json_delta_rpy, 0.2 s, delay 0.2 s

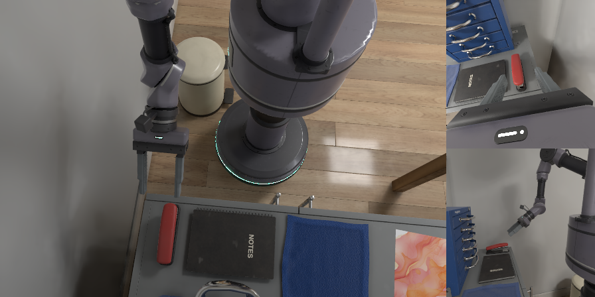R 289 434 126, 0 78 -63, 100 0 0, 66. Camera 138 595 879, 2 -34 -94, -100 -9 1

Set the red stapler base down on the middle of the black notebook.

{"arm": {"position": {"x": -6.8, "y": 14.2, "z": -12.2}}}
